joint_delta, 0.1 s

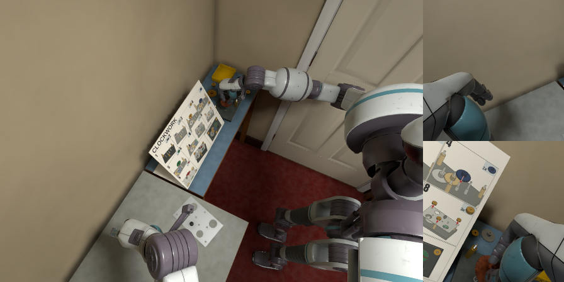R joints -2 48 9 118 28 -72 36, 532 -504 908, 2 -1 -100, 94 -34 2, 2, tips 20 40 152, 24 71 155, 9 55 79. L joints 81 66 -67 128 55 -80 61, 596 249 1149, 0 0 -100, -100 0 0, 119, tips 21 14 152, 30 -130 154, 6 -130 154. Torso joints 554. Base. Camera 403 280 1897, 12 -47 -88, -96 -28 2

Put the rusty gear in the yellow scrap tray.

R513525524514539465496498t502509498i501491497m500500500 Lt500500500i500500500m500500500 B500500500
